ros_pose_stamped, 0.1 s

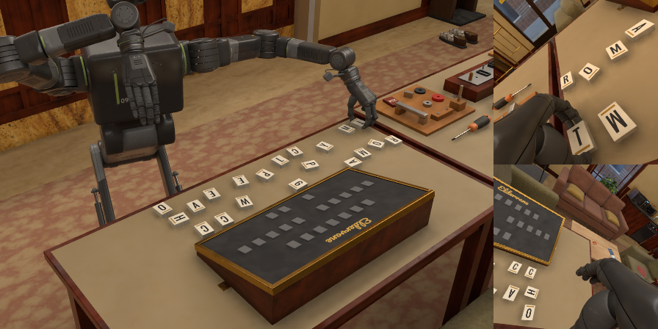R 434 -35 311, 0 0 -100, 100 0 0, 96, tips 15 -12 123, 21 106 124, 4 106 125, -13 107 122, -28 104 102. L 238 715 17, 0 0 -100, -91 -42 0, 41, tips 15 -18 124, 24 -74 125, 6 -74 125, -10 -40 62, -21 -40 56. Base. Camera 1721 -274 996, -78 30 -55, 36 93 0
right_pose: {position: {x: 0.4343, y: -0.0355, z: 0.3113}, orientation: {x: 0.707, y: 0.707, z: -0.001, w: 0.000}}
right_gripper: {position: 0.0960}
right_thumb: {thumb_x: 0.0149, thumb_y: -0.0120, thumb_z: 0.1231}
right_index: {index_x: 0.0211, index_y: 0.1056, index_z: 0.1242}
right_middle: {middle_x: 0.0039, middle_y: 0.1063, middle_z: 0.1253}
right_ring: {ring_x: -0.0126, ring_y: 0.1067, ring_z: 0.1216}
right_little: {little_x: -0.0282, little_y: 0.1044, little_z: 0.1022}
left_pose: {position: {x: 0.2379, y: 0.7153, z: 0.0168}, orientation: {x: -0.842, y: 0.539, z: -0.002, w: 0.001}}
left_gripper: {position: 0.0406}
left_thumb: {thumb_x: 0.0154, thumb_y: -0.0180, thumb_z: 0.1241}
left_index: {index_x: 0.0239, index_y: -0.0736, index_z: 0.1254}
left_middle: {middle_x: 0.0060, middle_y: -0.0736, middle_z: 0.1247}
left_ring: {ring_x: -0.0099, ring_y: -0.0403, ring_z: 0.0619}
left_little: {little_x: -0.0209, little_y: -0.0397, little_z: 0.0558}
base: {forward: 0.0000, left: 0.0000, turn_left: 0.000}

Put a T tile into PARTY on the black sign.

right_pose: {position: {x: 0.4344, y: -0.0354, z: 0.3113}, orientation: {x: 0.707, y: 0.707, z: -0.002, w: -0.001}}
left_pose: {position: {x: 0.2382, y: 0.7150, z: 0.0305}, orientation: {x: -0.842, y: 0.539, z: -0.002, w: 0.001}}
left_gripper: {position: 0.0257}
left_thumb: {thumb_x: 0.0173, thumb_y: -0.0402, thumb_z: 0.1195}
left_index: {index_x: 0.0228, index_y: -0.0609, index_z: 0.1232}
left_middle: {middle_x: 0.0055, middle_y: -0.0621, middle_z: 0.1217}
left_ring: {ring_x: -0.0099, ring_y: -0.0403, ring_z: 0.0589}
left_little: {little_x: -0.0209, little_y: -0.0397, little_z: 0.0538}
base: {forward: -0.0001, left: 0.0000, turn_left: 0.000}
